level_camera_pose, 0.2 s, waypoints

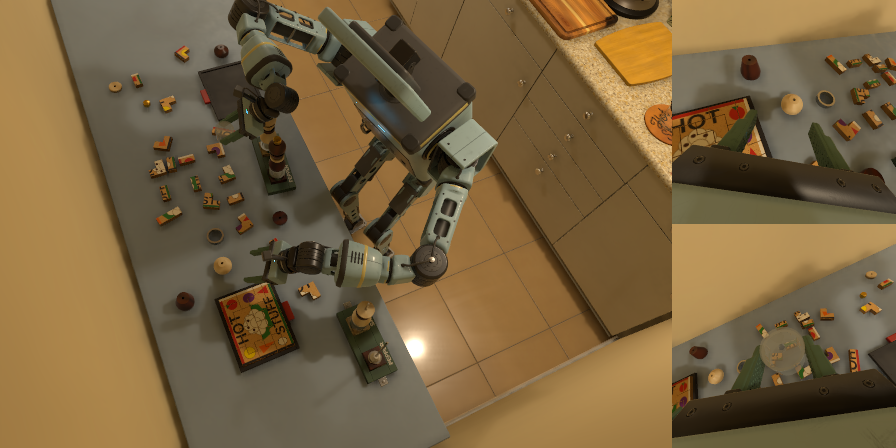R -188 1235 875, -76 64 -12, -16 0 99, 51. L -94 1393 533, -76 64 11, 14 0 99, 73. Base. Camera 1514, 9 90 44, 99 -10 0
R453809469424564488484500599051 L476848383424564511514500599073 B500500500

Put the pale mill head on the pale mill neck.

R453809469424564488484500599046 L466855389424564509511500599073
